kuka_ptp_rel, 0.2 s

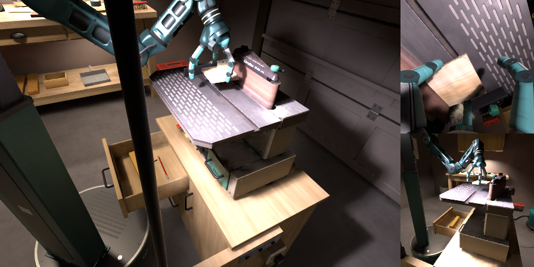R joints 56 43 93 -33 -106 -144, 320 -452 1012, 0 0 -100, 34 94 0, 118, tips 0 -61 152, 63 36 152, -59 34 153. Torso joints 670. Camera -385 -632 1344, 74 22 -64, 32 -95 4

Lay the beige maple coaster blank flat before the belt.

PTP_REL {A1 -3.44, A2 -1.35, A3 0.83, A4 -1.71, A5 -0.95, A6 2.41}
GRIP(103.1)
